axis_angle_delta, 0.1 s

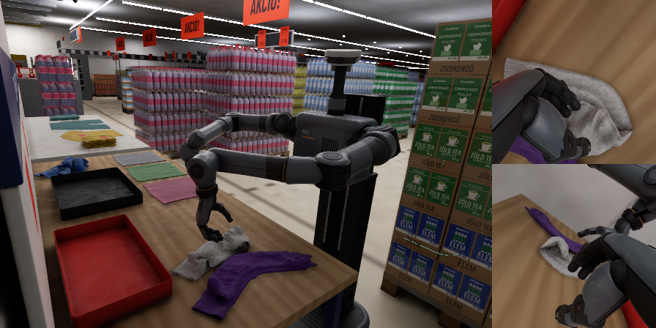R 497 -215 91, 6 34 -94, 18 92 35, 50, tips 17 13 123, 27 80 125, 6 80 125, -16 80 121. L 559 -16 81, -71 18 -68, -67 16 73, 41, tips 16 -18 123, 26 -75 124, 6 -75 124, -15 -76 121. Base. Camera 1026 654 537, -61 -74 -29, -78 63 4

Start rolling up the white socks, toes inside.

right position: 0.0 0.0 0.0; rotation: -0.89 -0.44 -0.14 0.1; gripper: 5.0; thumb: 0.0 0.0 0.0; index: 0.0 0.0 0.0; middle: 0.0 0.0 0.0; ring: 0.0 0.0 0.0
left position: -0.6 0.1 0.6; rotation: -0.31 -0.95 0.08 6.6; gripper: 4.7; thumb: 0.0 0.4 0.0; index: 0.0 -0.4 0.0; middle: 0.0 -0.4 0.0; ring: 0.0 -0.4 0.0
base: 0.0 0.0 0.0
